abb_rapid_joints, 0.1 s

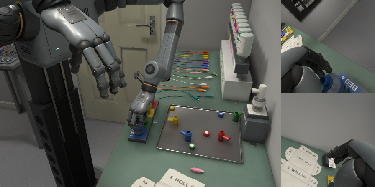R joints 60 98 -34 132 85 -77 56, 516 -253 507, 0 0 -100, 100 0 0, 96, tips 17 -13 122, 29 106 123, 6 107 125, -18 107 121. L joints 70 66 -123 114 -47 5 99, 330 93 79, -1 0 -100, -8 100 0, 53, tips 17 -12 124, 27 -81 125, 6 -82 125, -13 -40 65. Torso joints 831. Base. Camera 851 -530 729, -53 66 -53, 79 61 -4
T_ROB_R: MoveAbsJ [59.6,97.9,-33.8,131.9,85.0,-77.0,55.9], vmax, fine, tool0;
T_ROB_R: g_MoveTo 96.0;
T_ROB_R: Set_thumb [16.8,-12.7,121.9];
T_ROB_R: Set_index [29.1,105.9,123.5];
T_ROB_R: Set_middle [5.6,107.0,124.6];
T_ROB_R: Set_ring [-18.0,106.8,121.1];
T_ROB_L: MoveAbsJ [70.4,65.9,-123.0,113.7,-46.8,5.1,98.8], vmax, fine, tool0;
T_ROB_L: g_MoveTo 52.7;
T_ROB_L: Set_thumb [17.0,-11.9,123.7];
T_ROB_L: Set_index [26.7,-80.9,124.5];
T_ROB_L: Set_middle [5.6,-81.5,124.8];
T_ROB_L: Set_ring [-13.1,-40.0,64.6];
Set_torso [830.5];
Set_base [0.0,0.0,0.0];

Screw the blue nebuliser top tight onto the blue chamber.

T_ROB_R: MoveAbsJ [59.7,97.8,-33.8,131.9,85.0,-77.2,55.9], vmax, fine, tool0;
T_ROB_L: MoveAbsJ [74.0,65.0,-133.1,122.8,-34.1,-22.0,105.5], vmax, fine, tool0;
T_ROB_L: g_MoveTo 52.6;
T_ROB_L: Set_thumb [17.2,-11.9,123.7];
T_ROB_L: Set_index [26.2,-81.3,124.5];
T_ROB_L: Set_middle [5.6,-81.9,124.8];
T_ROB_L: Set_ring [-13.2,-40.0,66.3];
Set_base [0.0,0.1,0.0];
